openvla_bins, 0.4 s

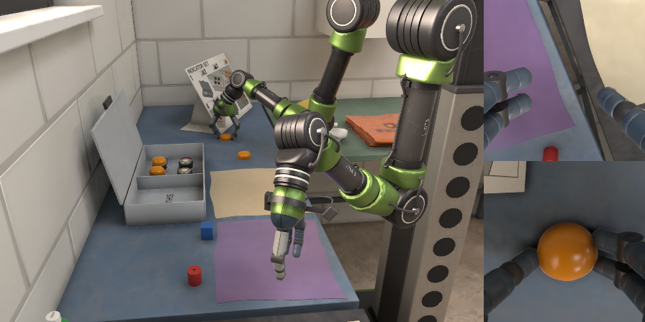R -67 -102 1649, 1 91 41, 100 2 -6, 39, tips 0 -27 144, 12 29 146, -12 29 146. L 81 182 754, 1 91 40, -36 38 -85, 52, tips 0 35 146, 12 -34 146, -12 -34 146. Base. Camera 594, -1 -91 -41

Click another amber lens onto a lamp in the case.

127 88 109 128 128 128 49 128 128 128 128 128 128 128 128 128 128 128 128 128 128 128 106 128 128 128 128 128 128 128 128 128 128 128 128
